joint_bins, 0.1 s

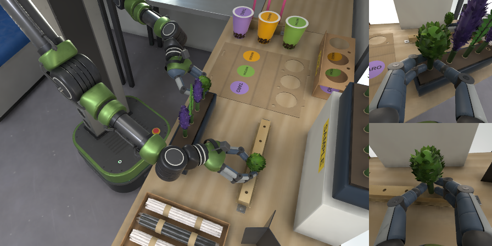R joints -4 33 44 79 -64 5, 788 -14 830, 82 46 -34, 49 -87 0, 12, tips 0 -15 146, 12 14 147, -12 14 147. L joints -10 -24 118 59 -41 41, 508 94 867, 93 -7 -36, -8 -100 0, 11, tips 0 14 144, 12 -14 147, -12 -14 146. Torso joints 576. Base. Camera 901 -387 1524, -42 43 -80, 73 68 -3

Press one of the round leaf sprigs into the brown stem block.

128 129 126 129 128 127 0 128 129 128 128 127 128 128 127 128 128 122 134 128 128 128 32 128 128 128 128 128 128 128 128 128 128 128 128 128
